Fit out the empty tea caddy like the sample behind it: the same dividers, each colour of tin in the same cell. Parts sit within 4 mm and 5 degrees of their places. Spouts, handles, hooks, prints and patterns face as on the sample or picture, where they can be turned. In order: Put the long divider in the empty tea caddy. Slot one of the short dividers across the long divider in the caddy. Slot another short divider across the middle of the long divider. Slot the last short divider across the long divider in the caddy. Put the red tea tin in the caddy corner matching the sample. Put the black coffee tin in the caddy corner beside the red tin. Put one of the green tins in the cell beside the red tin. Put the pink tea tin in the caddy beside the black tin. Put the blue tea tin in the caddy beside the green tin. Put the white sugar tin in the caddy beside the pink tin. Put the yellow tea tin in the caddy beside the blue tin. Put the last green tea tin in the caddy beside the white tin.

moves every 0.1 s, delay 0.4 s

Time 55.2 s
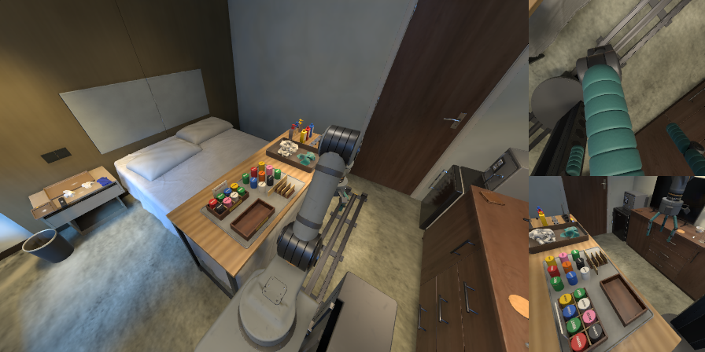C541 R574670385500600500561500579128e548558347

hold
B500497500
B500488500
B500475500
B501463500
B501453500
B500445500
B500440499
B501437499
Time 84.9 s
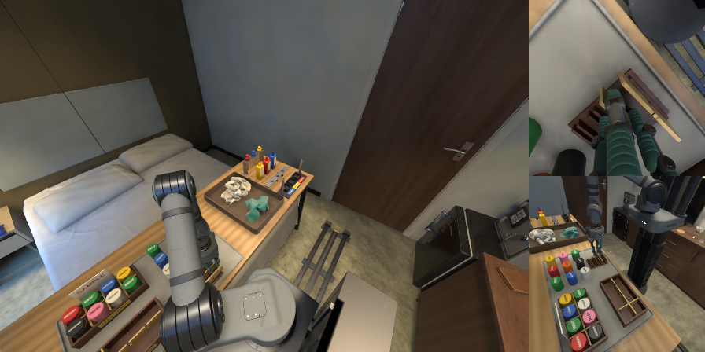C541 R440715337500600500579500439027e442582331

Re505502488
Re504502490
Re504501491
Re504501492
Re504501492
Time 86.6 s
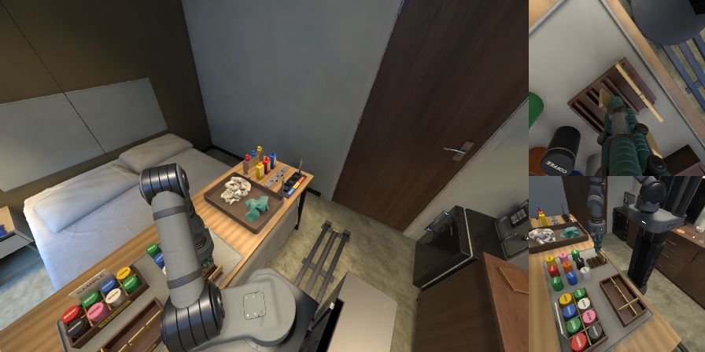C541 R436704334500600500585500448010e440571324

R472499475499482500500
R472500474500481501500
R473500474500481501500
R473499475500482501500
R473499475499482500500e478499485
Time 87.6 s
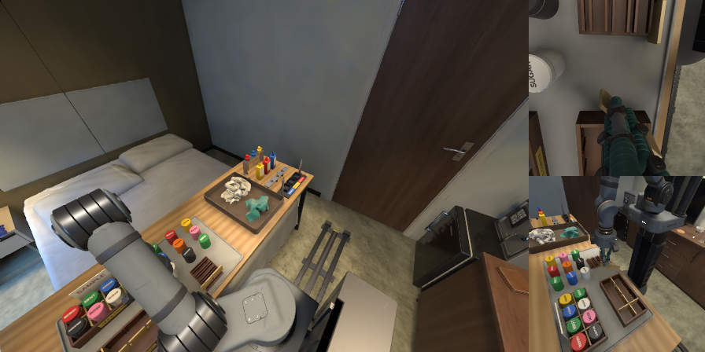C541 R407700307500600501599499515010e419569298

R472500476499482501500
R473500475499481501500
R473500474500481500500
R473499475500482500500
R474500476500483501500
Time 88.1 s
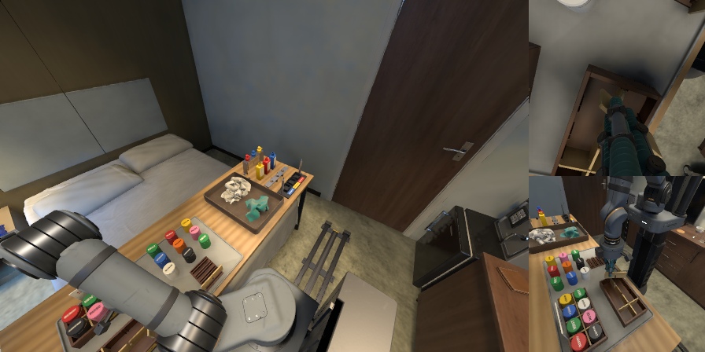C541 R392700294501600501588499548010e412571286

R480501482499487501500
R488502489499493501500
R493502495
hold
R500500499500500500500
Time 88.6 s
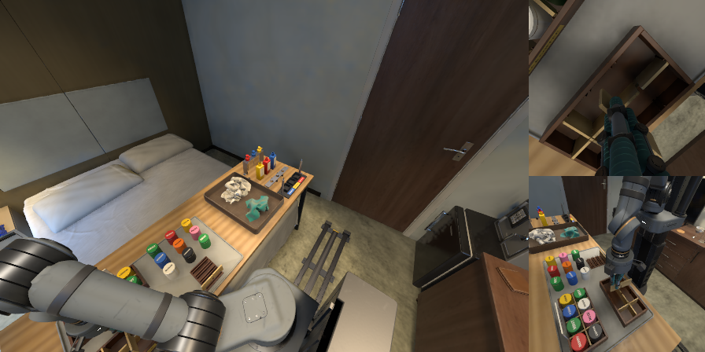C541 R378700280500600501567499575010e406574275

hold
hold
hold
R500500501
hold
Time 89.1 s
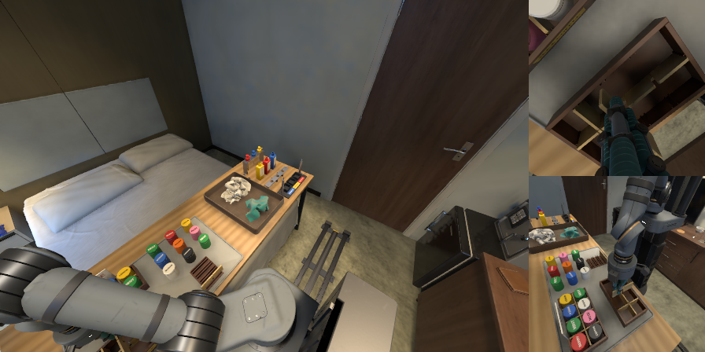C541 R374701277500600500562500579010e405576273

R500500501
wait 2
R500503500
R499506500
R499509500
R499511500
R499513500
R500515500
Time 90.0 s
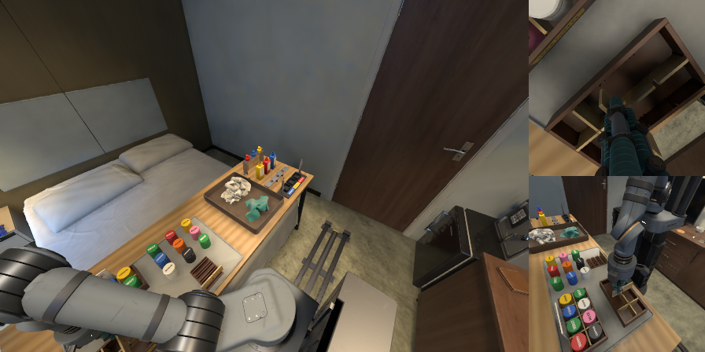C541 R374702277500600500562500579010e404576273

R500515500
R500518501
R499516500
R499514500
R500511500
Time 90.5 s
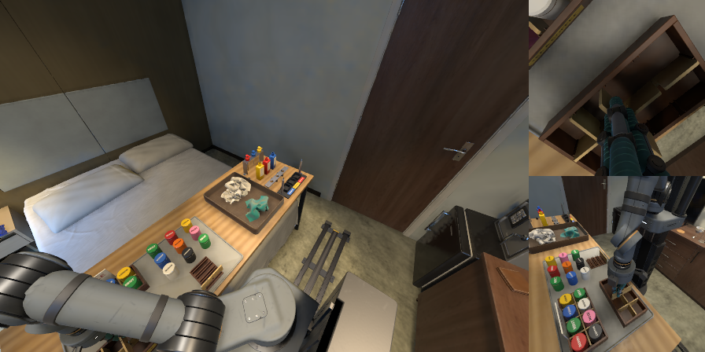C541 R374708277500600500562500579010e401581274

R500508500
hold
hold
hold
R500501500500500500511
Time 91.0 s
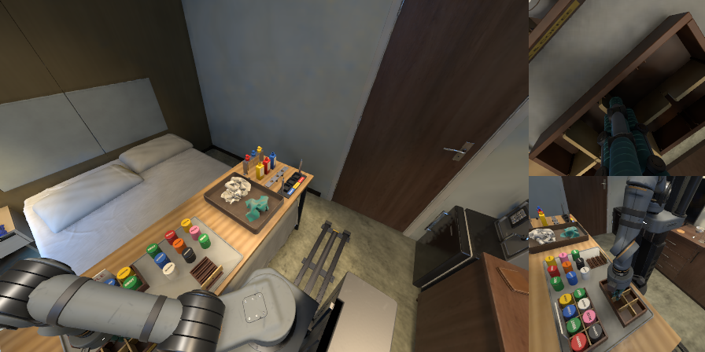C541 R374716277500600500562500579010e398587274

hold
hold
hold
R500496500
R500489500
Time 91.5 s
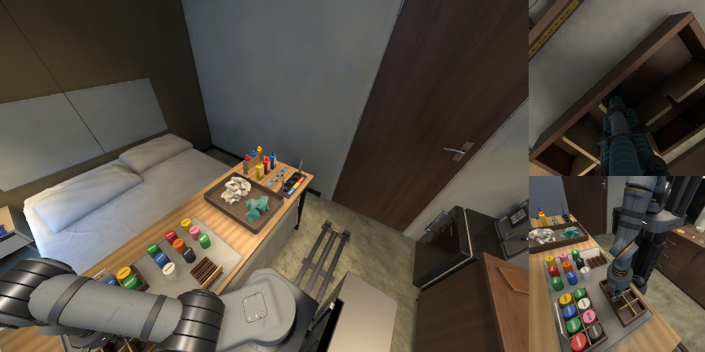C541 R374717277500600500562500579014e398588274

R503481502501503500500
R508474506501507500500
R516475512500512500500
R524483519499517500500
R529491523500519500508
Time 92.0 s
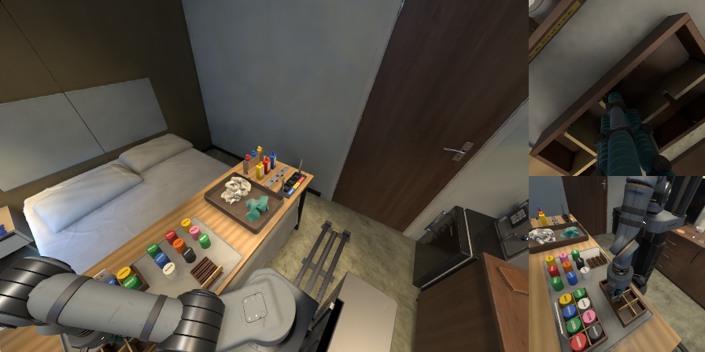C541 R374713277500600500562500578021e399587274

R531495524500519499500
R532498523500519499500
R532500524500519499500
R532500525500519499500
R532500525500520499500
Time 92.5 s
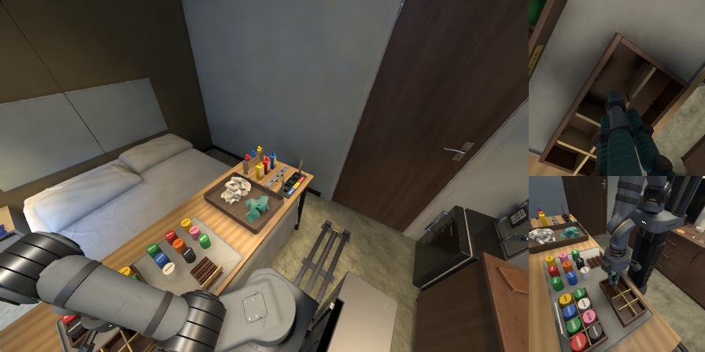C541 R385704286499600500581501559025e406575279

R531500524500519500500e517497520
R531500523500519500500
R532500523500519499500
R531500524500519499500
R532501525500519500500
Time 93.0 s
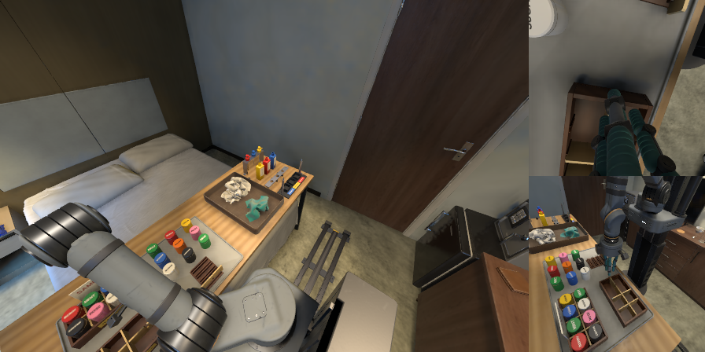C541 R403703299500600500597500525029e413571292

R532501524500519500500
R532501523500519500500
R531500523500519500500
R532500524500520499500
R532500524500520499500
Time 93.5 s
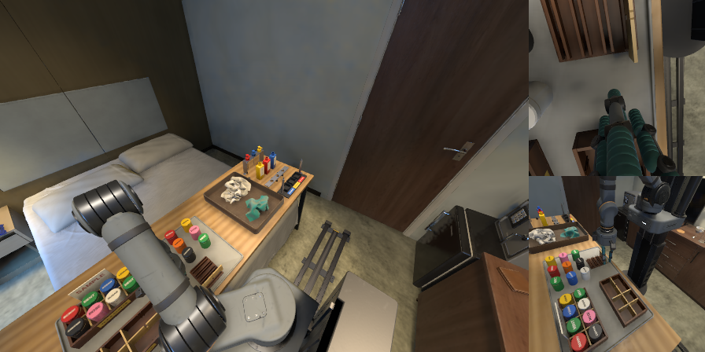C541 R420702312500600500599500490029e423569305

R531500523500519500500
R530500523500518500500
R525500519500514499500
R517500513500509499500
R509500507
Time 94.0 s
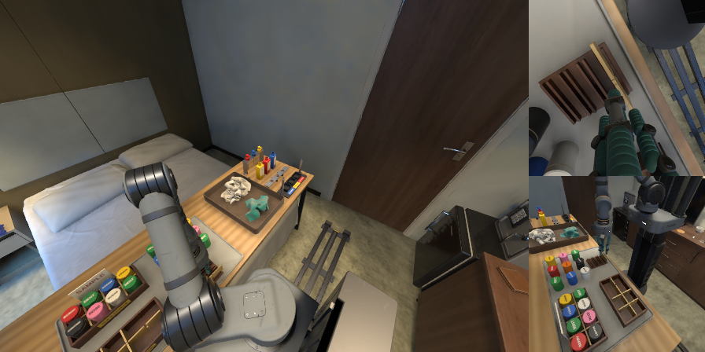C541 R437702324500600500589500454029e436569321

hold
hold
hold
hold
R499506500
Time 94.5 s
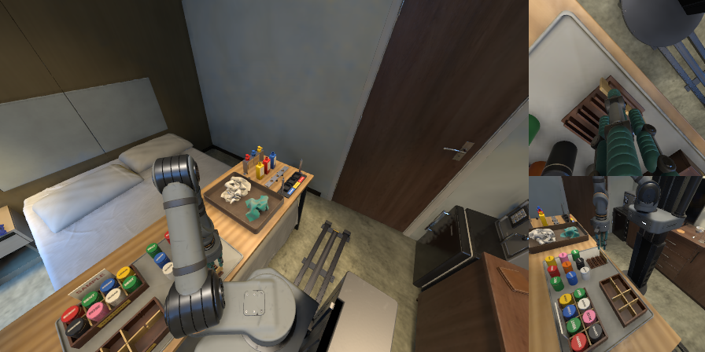C541 R447702332500600500579500439029e447569330

R498514500
R499523500501501500500
R499527501
R500522500500500500500
R500513500500500500471
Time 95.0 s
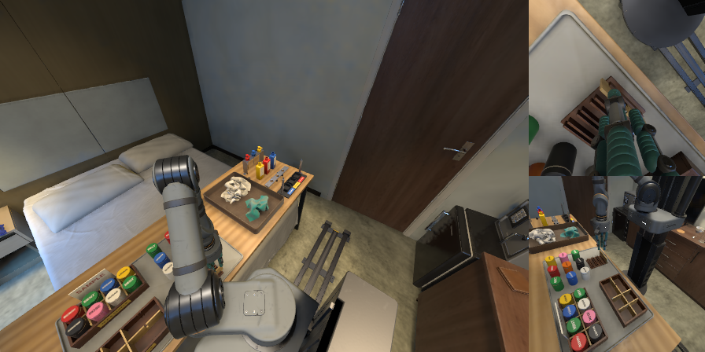C541 R447704332500600500579500439029e447570331

R500506500
R500502500
R500501500
hold
hold
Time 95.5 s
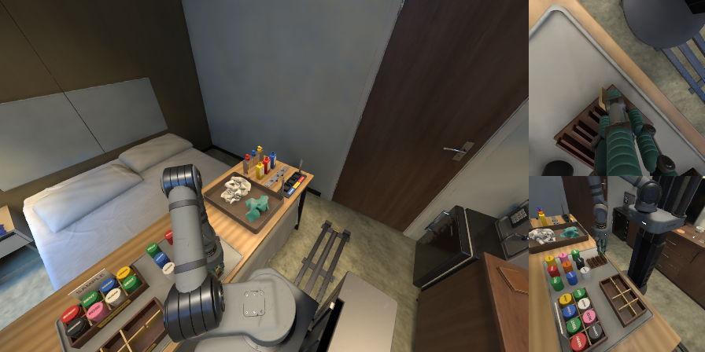C541 R446715332500600500579500439025e444581337

hold
R500494500
R500487500
R498478499500498500500
R496473496500495500500
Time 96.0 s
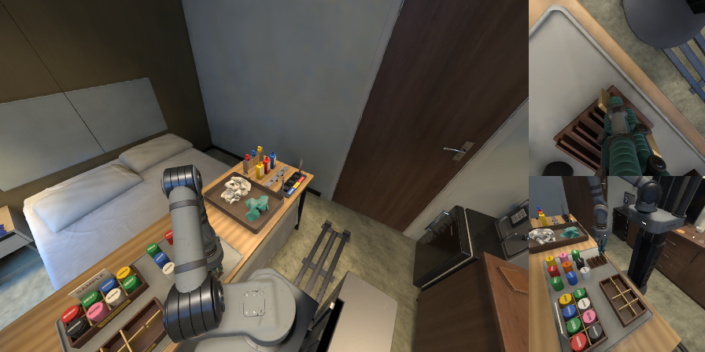C541 R446715332500600500579500439010e444582337

R489475492500490500500
R481482487499485500500
R476489484499482500500
R475493482500481500500
R475495482500481500500
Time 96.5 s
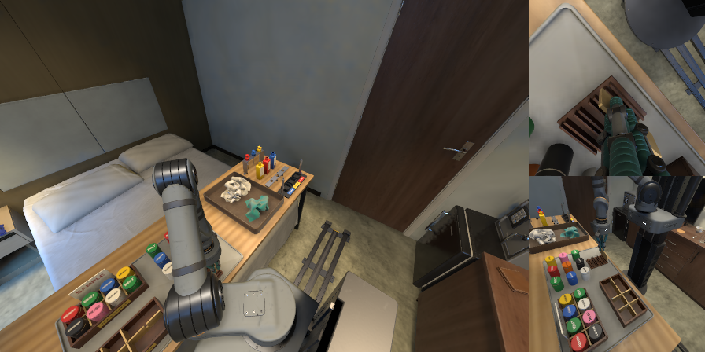C541 R445705331500600501582500443010e445573332

R475496482500482500500
R474497483500482500500
R473498483499482500500
R474499483499482501500
R473498483500482501500
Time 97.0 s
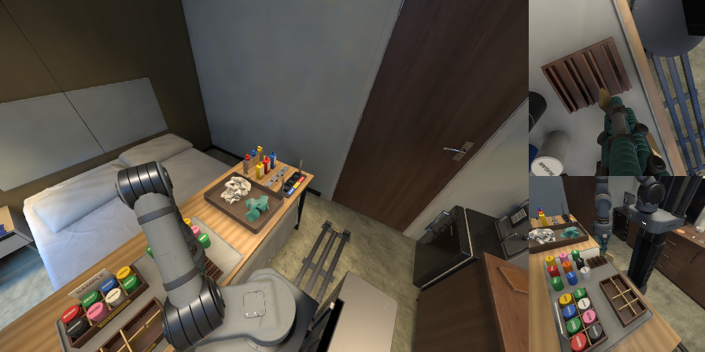C541 R432700322501600500596500474010e435567319

R474498482500482501500
R474499482500482500500
R474500484500482500500
R475500484500483500500
R479500485500485501500
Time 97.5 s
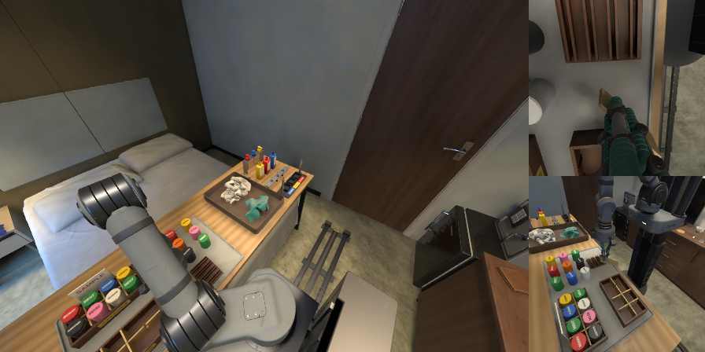C541 R418699313500600500600500507010e425567308

R483500487500488501500e474497510
R485500489500489500500e476497511
R482500489500485499500e482498503
R477499484500480500500
R474499478500478500500
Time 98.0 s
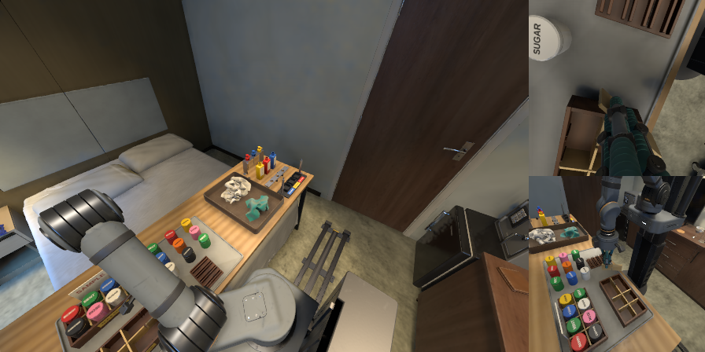C541 R405699304500600500593500537010e418568297

R474500479500481500500
R474500482499482500500
R475500484499482501500
R480501487500487501500
R487502491500493501500
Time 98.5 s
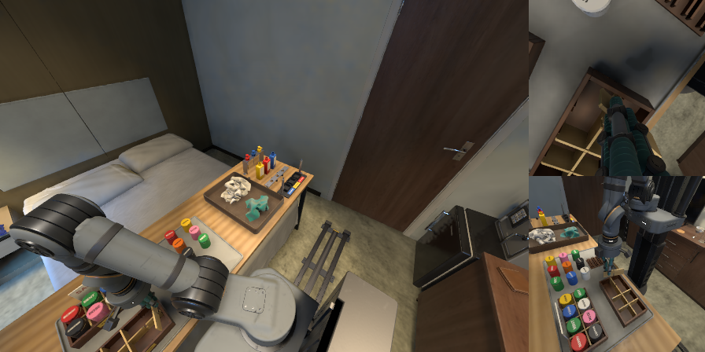C541 R394699296501600501578499562010e410568294

R493502495
hold
hold
hold
hold
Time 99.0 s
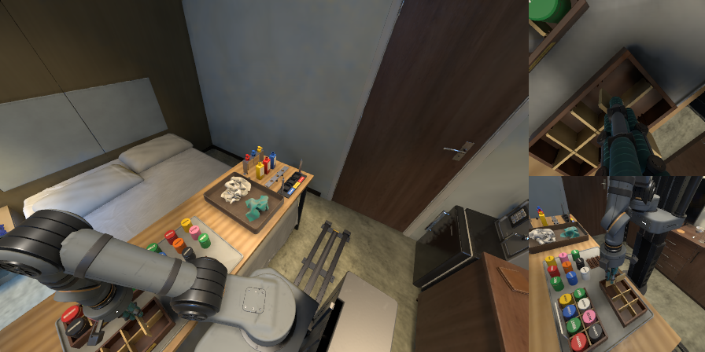C541 R383700290500600500562500579010e407571288

R499503500
R499506500
R499509500
R499511500
R500513499
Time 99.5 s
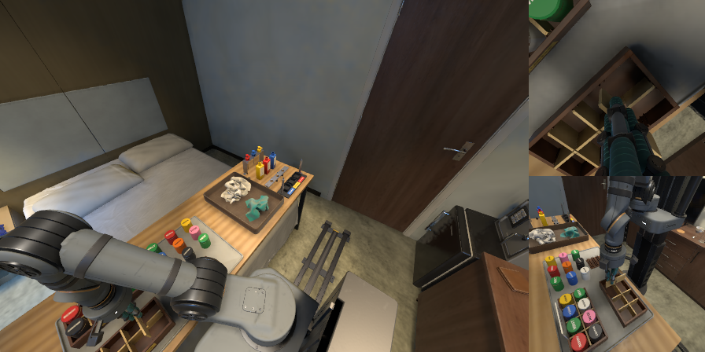C541 R383700289500600500562500579010e407571288

R500514500
R500515500
R499517500
R499516500
R500514500
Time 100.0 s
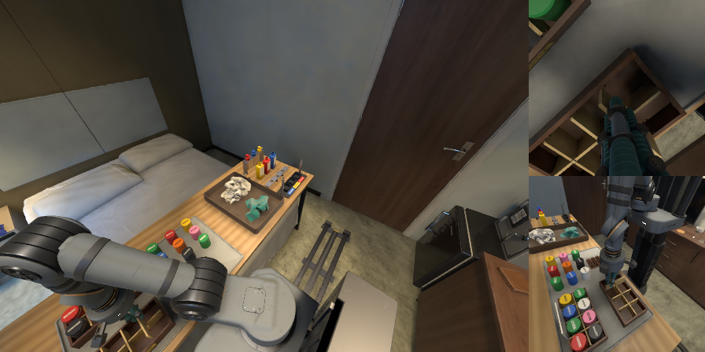C541 R383706289500600500562500579010e403576288

R500510500
R500507500
hold
R500501500
hold
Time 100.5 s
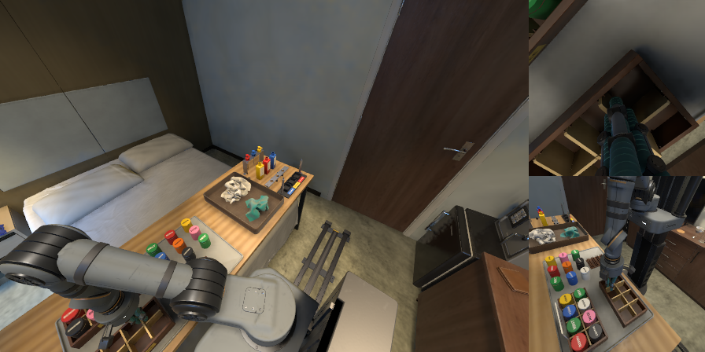C541 R383714289500600500562500579010e399582288

hold
R500501500500500500511
hold
hold
hold
R500496500
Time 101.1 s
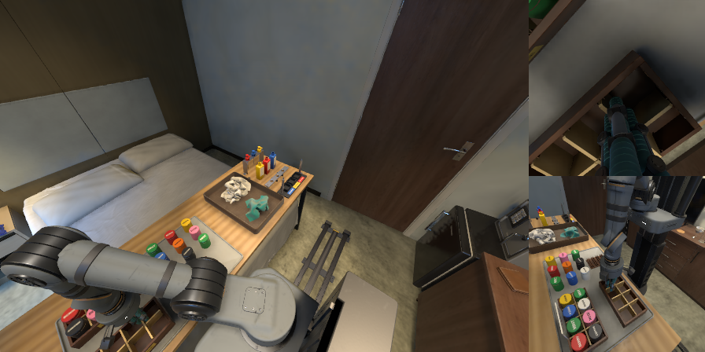C541 R383715289500600500562500579009e398584288

R500489500
R500481504
R500475510
R498475523
R497481540
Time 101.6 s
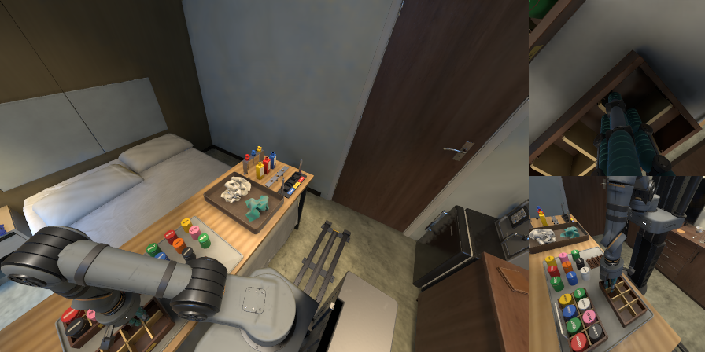C541 R383715289500600500562500579021e399584288

R496488551500500499540
R495493555500500500540
R495496556500501500540
R496498555500501500540
R495499555500500500536
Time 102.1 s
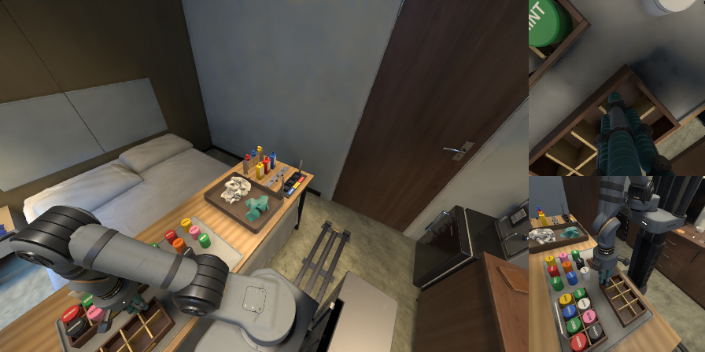C541 R382704299500600500562500579021e405575296

R495500556
R495500556501500500500
R495500555
R495500555
R495500555
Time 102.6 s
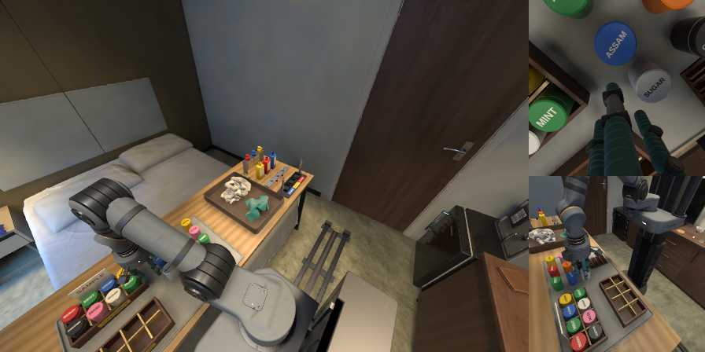C541 R380701329500600499562500578049e409577317

R495500551
R496500545
R497499535
R497499523
R498500512
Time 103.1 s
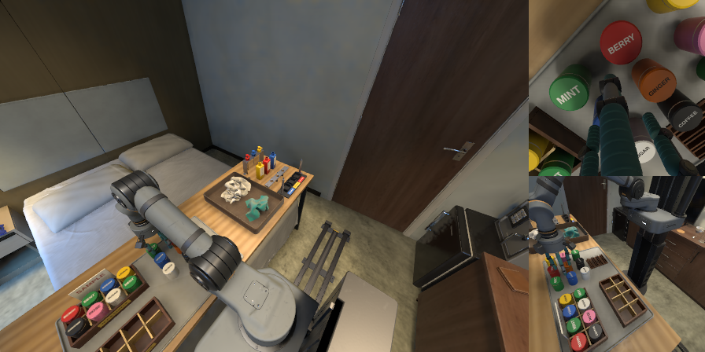C541 R377702359501600500562500578068e413587335

R499500504
hold
hold
hold
R500505501
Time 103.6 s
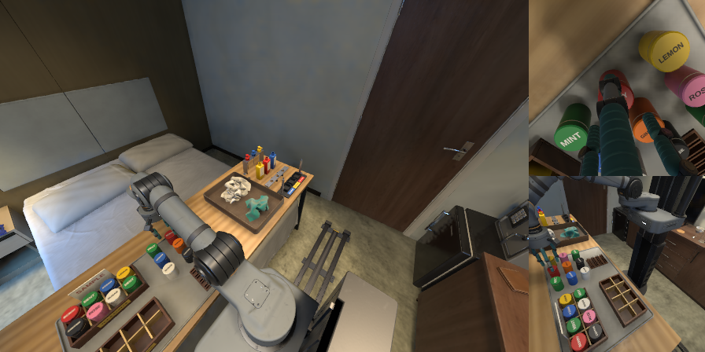C541 R376702375501600500562500579068e415596344

R500510501
R500516501
R499520501
R499516501
R500509500500500501460
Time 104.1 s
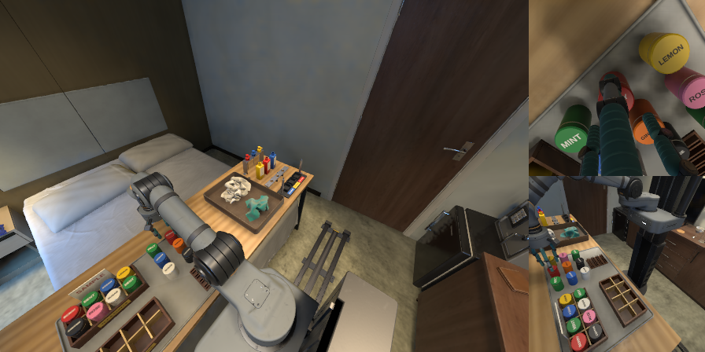C541 R376702376500600500562500578068e415596345

R500504500500500501460
R500502501500500500460
R500501500500500500460
R500500500500500500460
R500500500500500500490
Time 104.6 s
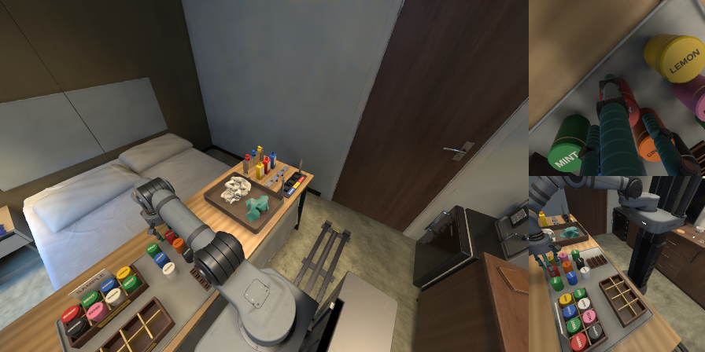C541 R376710376500600500562500578068e414602346

R500500500500500500490
R500500500500500500490
hold
hold
R500494500
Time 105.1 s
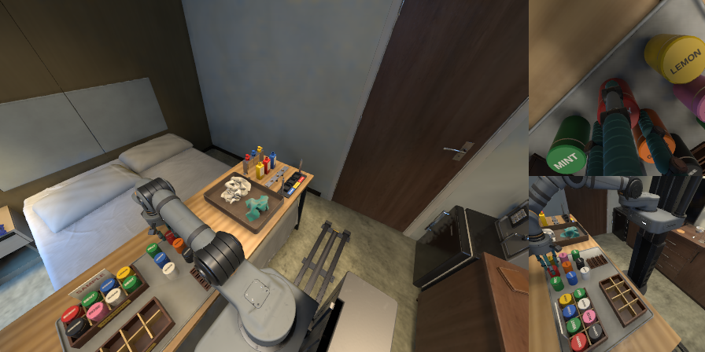C541 R376710376500600500562500578050e414603346

R500487499
R500474497
R500464493500499500500
R498458484500498500500
R497461473500497499500
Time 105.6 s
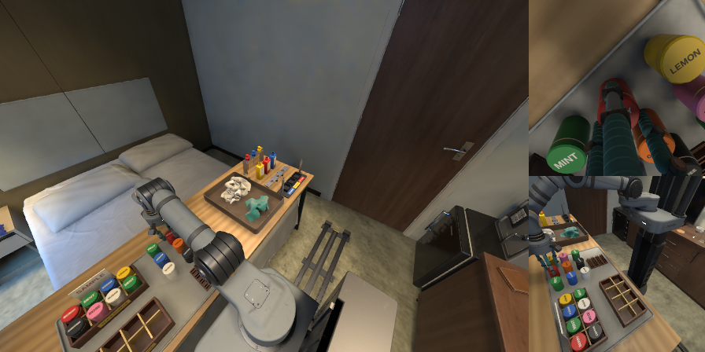C541 R376710376500600500562500578050e414602346

R495473461500497499500
R493487452499497499500
R492496448499498499500
R492499447500498499500
R492500447500497500500
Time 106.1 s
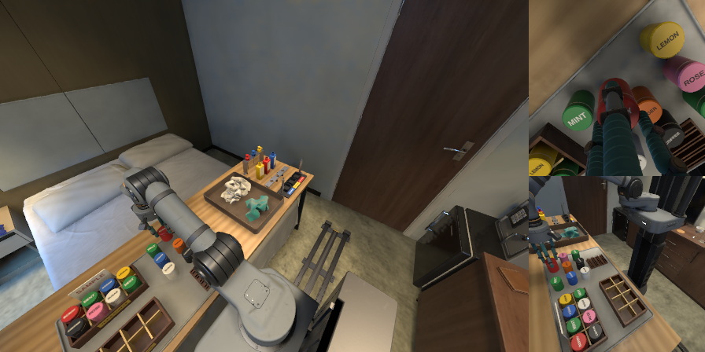C541 R375692370499600500560500580050e416586339

R493500447
R493500447499498500500
R493500447499497499500
R493500447499497499500
R492500447500498500500
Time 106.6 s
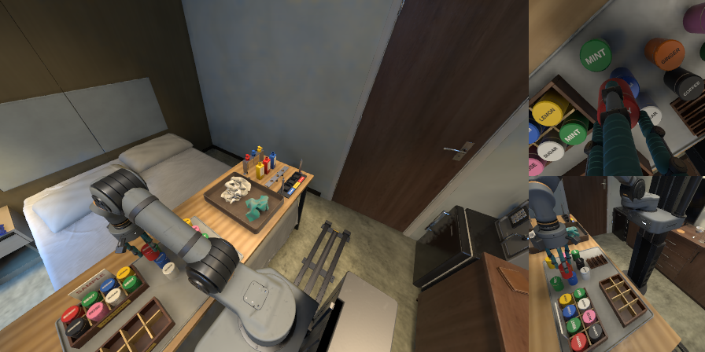C541 R371688342500600501556500583050e413576322

R492500448500498500500
R493500448500497500500
R492500448499497500500
R492499447499498500500
R493499447500498500500
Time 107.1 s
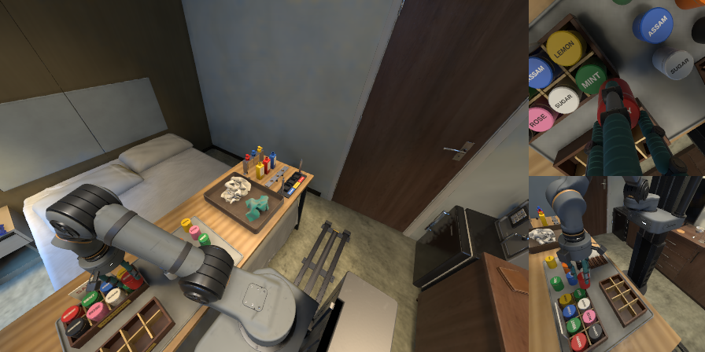C541 R367688314500600500553500585050e409573304

R493500447500497500500
R492500448500497501500
R492501450500498501500
R494504456499498500500
R495508465499498500500
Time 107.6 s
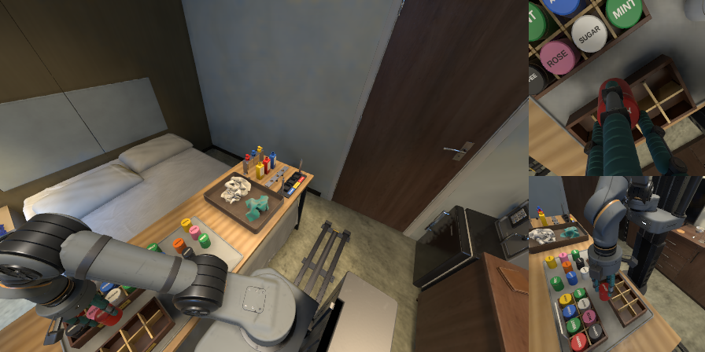C541 R363688285500600500549500587050e406573285

R497510480
R499510492
R499506499
hold
hold
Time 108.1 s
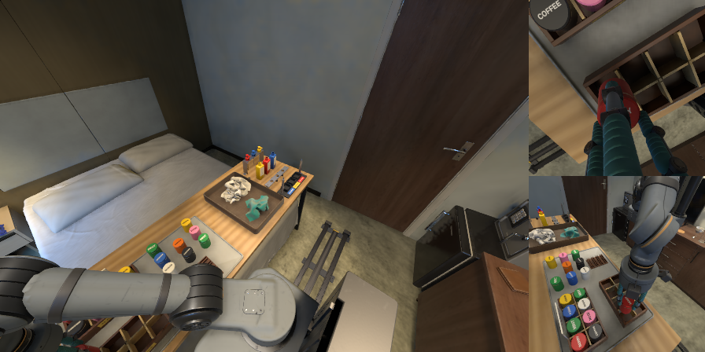C541 R359690261500600500545500589050e403577269

hold
R500505500501501500500
R500512501
R499521501
R499527500
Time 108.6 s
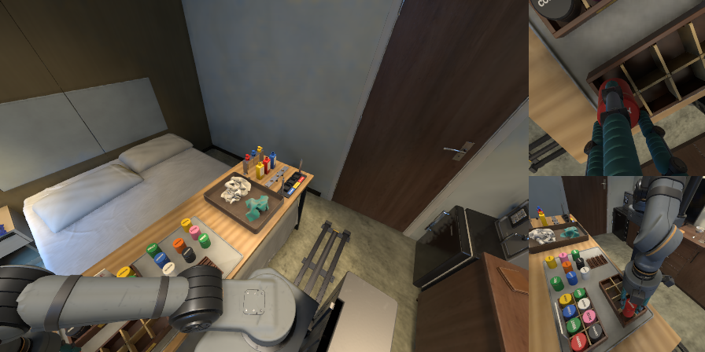C541 R358693258500600500545500589050e402579267

R500526500
R500521500
R500515500
R500510500
R500505500
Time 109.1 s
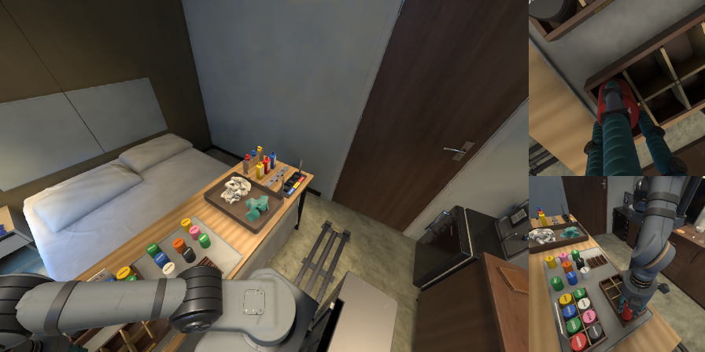C541 R358703258500600501546499589050e399585266

hold
hold
R500501500500501500511
hold
hold
hold
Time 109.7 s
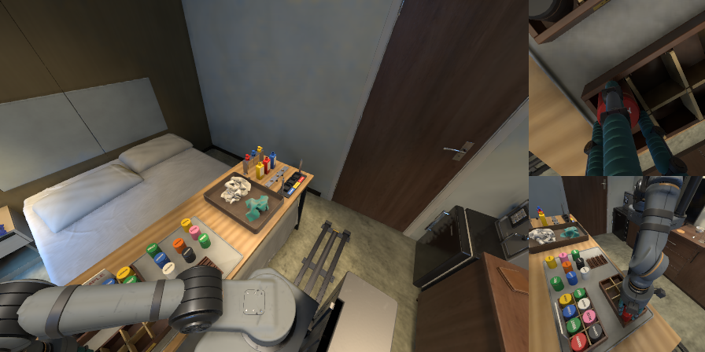C541 R358709258500600500546500589050e397590266

hold
hold
R500496500
R500489500
R501480502
R503472504
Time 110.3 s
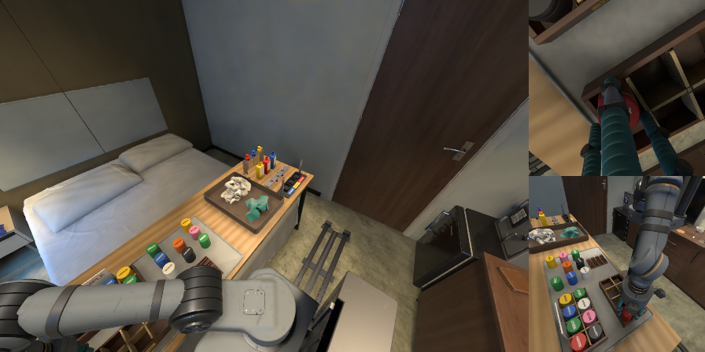C541 R358709258500600500546500589061e397590266

R508473514500501500500
R515481529500502500500
R521490542500502499507
R524496548500503499500
R525500549500503499500
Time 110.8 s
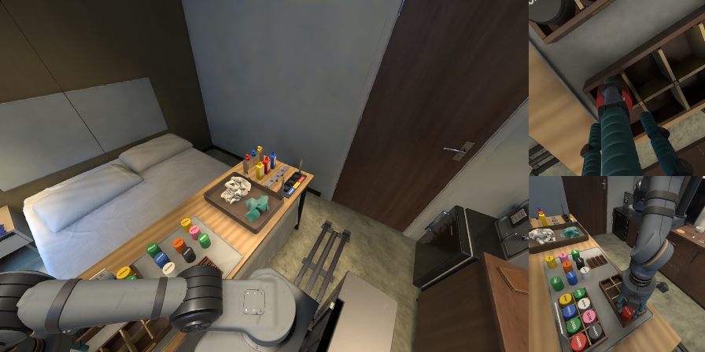C541 R359699260499600500546500589061e399584267

R525501549500503499500
R525500549500503500500
R526500550500503500500
R526500549500503499500
R525500549500503499500
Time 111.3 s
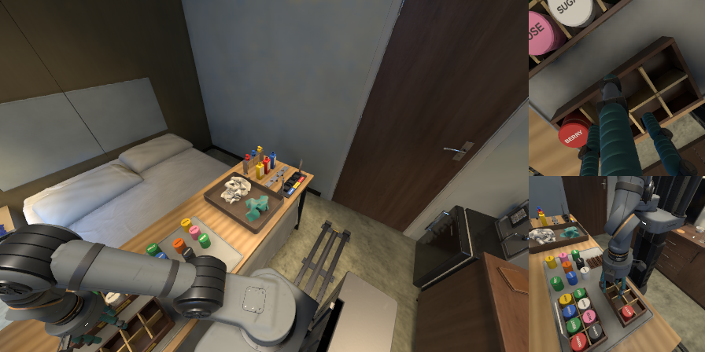C541 R371696283500600500551500586068e405573282

R525500549501503499500
R526500549501503499500
R526500549500503500500
R525500549500503500500
R525501550500503500500
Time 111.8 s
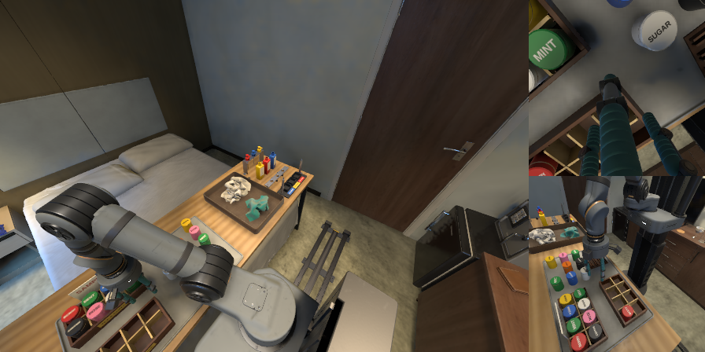C541 R385695310500600500555500583068e412569302

R525502549500503500500
R523505545
R520509539501502499500
R514512527501502499500
R507512514
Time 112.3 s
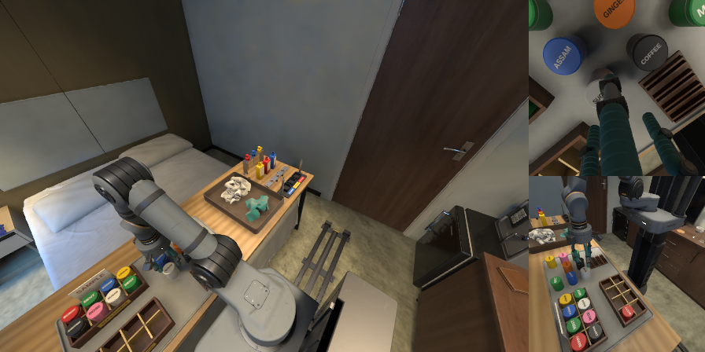C541 R399696336499600500560501580068e421568323

R502509505
hold
hold
hold
hold
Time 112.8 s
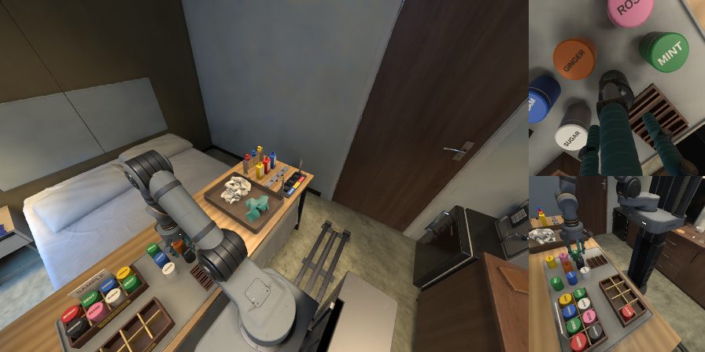C541 R407701351500600500562500579068e426572337

R499504500
R499510501
R500516501
R500518501
R500514500
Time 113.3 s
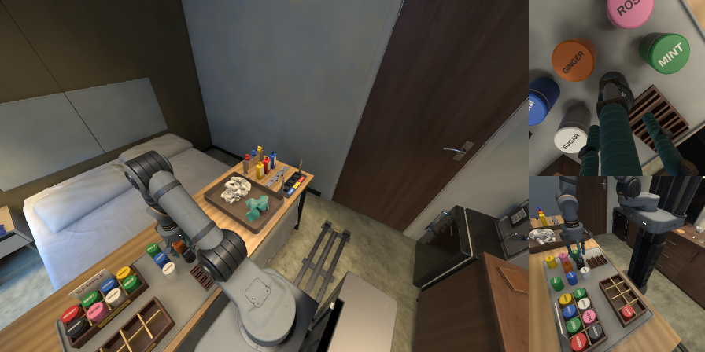C541 R407702352500600500562500578068e425572338

R500508500500501501460
R500504500500500501460
R500502500500500500460
R499501500500500500460
R499500500500500500460
